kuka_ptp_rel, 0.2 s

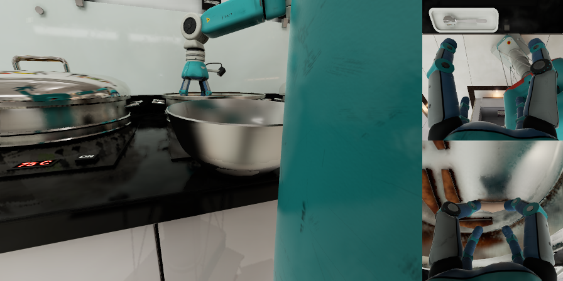R joints 100 94 -104 85 -68 79 96, 451 -542 938, 2 5 -100, 0 100 5, 52, tips 0 -33 123, 32 0 123, 0 32 123, -33 0 123. L joints 138 29 -94 65 -42 97 -28, 419 -2 1173, 0 0 -100, 0 -100 0, 126, tips 0 73 123, 73 0 123, 0 -73 123, -73 0 123. Torso joints 360. Camera 124 -81 994, 47 -82 -31, -87 -50 0

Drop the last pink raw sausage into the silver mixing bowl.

R: PTP_REL {A1 -3.26, A2 -0.71, A3 -0.57, A4 0.71, A5 0.11, A6 -4.23, A7 0.00}
R: GRIP(49.8)
R: SET_thumb({thumb_x 0.0, thumb_y 1.5, thumb_z 0.1})
R: SET_index({index_x -2.0, index_y 0.0, index_z 0.0})
R: SET_middle({middle_x 0.0, middle_y -2.2, middle_z 0.2})
R: SET_ring({ring_x 2.9, ring_y 0.0, ring_z 0.1})
